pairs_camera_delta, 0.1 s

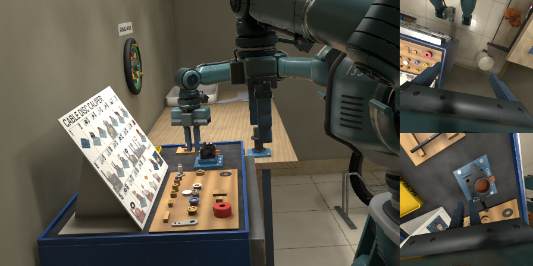R -19 43 1402, 8 96 26, 96 0 -29, 13. L 103 -12 795, 8 96 26, 1 26 -97, 110. Base. Camera 466, -8 -96 -26

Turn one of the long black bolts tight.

R: position x=+5 y=-1 z=+4 rotation rx=-0.1 ry=+0.0 rz=+0.0 | L: position x=+0 y=+0 z=+0 | base forward=+0 left=+0 turn_left=+0.0
